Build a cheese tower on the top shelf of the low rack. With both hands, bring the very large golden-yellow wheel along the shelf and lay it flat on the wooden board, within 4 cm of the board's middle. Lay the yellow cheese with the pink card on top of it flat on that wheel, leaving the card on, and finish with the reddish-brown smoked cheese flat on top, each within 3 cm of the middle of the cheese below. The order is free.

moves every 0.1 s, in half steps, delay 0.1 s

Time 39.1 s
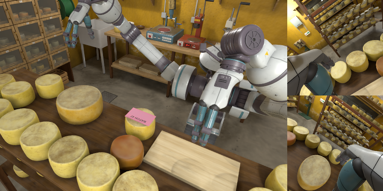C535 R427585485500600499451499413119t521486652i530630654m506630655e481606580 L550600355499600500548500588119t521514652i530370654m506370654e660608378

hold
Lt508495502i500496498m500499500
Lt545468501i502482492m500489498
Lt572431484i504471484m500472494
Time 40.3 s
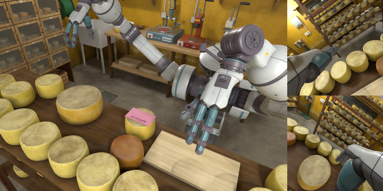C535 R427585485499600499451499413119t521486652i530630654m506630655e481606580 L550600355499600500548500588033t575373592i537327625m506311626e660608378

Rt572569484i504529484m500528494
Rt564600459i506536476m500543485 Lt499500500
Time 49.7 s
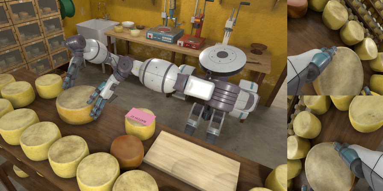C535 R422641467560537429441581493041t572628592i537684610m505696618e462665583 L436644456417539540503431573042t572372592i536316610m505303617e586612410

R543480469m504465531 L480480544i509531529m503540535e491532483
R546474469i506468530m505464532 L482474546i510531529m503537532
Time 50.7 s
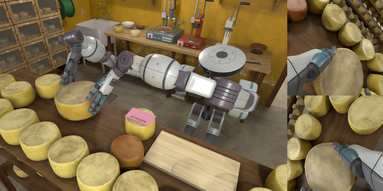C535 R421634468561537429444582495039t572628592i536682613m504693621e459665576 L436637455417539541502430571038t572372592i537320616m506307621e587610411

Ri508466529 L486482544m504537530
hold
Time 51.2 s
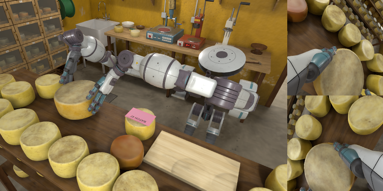C535 R420633468560537429444582495039t572628592i538682614m506693622e459665576 L437636454417539540502430571036t572372592i538322618m507309624e587609411

R546456469 L486460544
R551442466m507465529e491494475 L491446541m503535528e500518486
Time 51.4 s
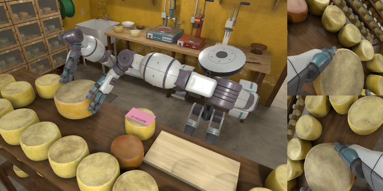C535 R420632468560537429444582495038t572628592i538681615m506692622e459665575 L437635454417539540502430571036t572372592i538322619m507309624e587609411

R558432462i507465529m507465529 L498436537e504512484
R576422454 L515424528
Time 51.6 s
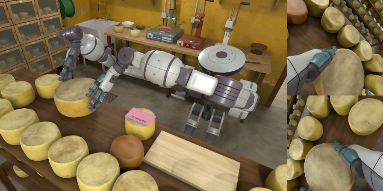C535 R421626467560537429444583495038t572628592i538681615m506692622e457663571 L438629454417539540502430571036t572372592i538322619m507309624e589606412

R593418442 L533418517506526520500
R611420429 L551424504i508533525e552496453
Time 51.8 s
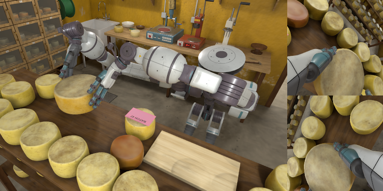C535 R424621466560537429444582495038t572628592i539681615m507692622e457662568 L441624452417539540502430571036t572372592i538322619m507309624e591605411

R625430420476472491500 L565432495506526520500e566494444
R633442417476470491500 L573444492m502534527e572510433
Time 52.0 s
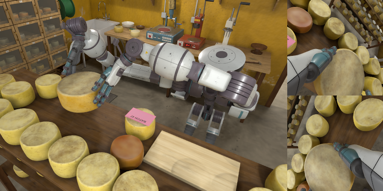C535 R431615461560537429444582495038t572628592i539681615m507692622e455661563 L448618448417538540502430571036t572372592i538323619m507309624e597601408

R635454418 L573456492505526518500
R635464418476472491500m505465529 L573466492505526518500
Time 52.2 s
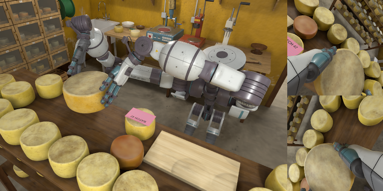C535 R441611455561537430444582494038t572628592i539680616m507692622e454659559 L458615442416538539501430571036t572372592i538323619m507310625e606598404

R635470421476472491500i505466528m505465529 L572470491505526518500m502533527e576534426
R636474423476472491500 L573476489505526518500e577538430
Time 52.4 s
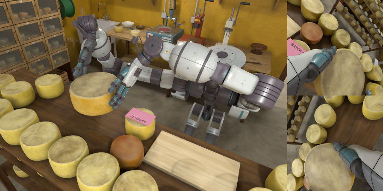C535 R453610448562537431444582493038t572628592i539680616m507692623e453658554 L471613435416539538500430571036t572372592i538323619m506310625e620597396

R639476422476472491500 L575478491e579544431
R639480422 L576482489505526518500e577550433
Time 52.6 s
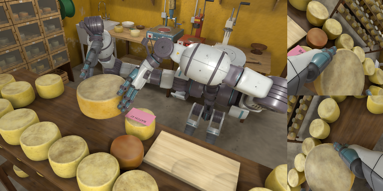C535 R460609444563537431444582493038t572628592i539680616m507692623e453658552 L478613431416539537500430571036t572372592i538322619m507310625e625597393

R636480423 L575480488e579552437
R635482424477472489500i505466528 L573482489505526518500e578556441
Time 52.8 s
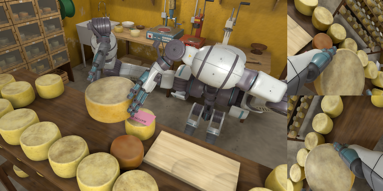C535 R470609438563537432443582492038t572628592i539680616m507692623e453657548 L489612425415538537499430571036t572372592i538323619m506310625e635599389

R635484424m505464529 L572482488e579558445
R637482425477474489500 L572482488503526520500e581560450
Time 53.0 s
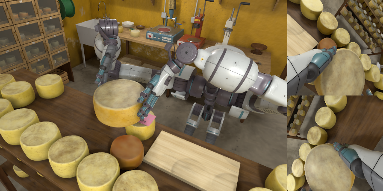C535 R480609431564537433444582492038t572628592i539680616m507692623e452656542 L499612419415538536498429571036t572372592i538322619m506310625e646601385

R637482428476474491500i504466528 L572482488503526520500e581564452
R637482428476474491500 L572482488502526518500e579566457
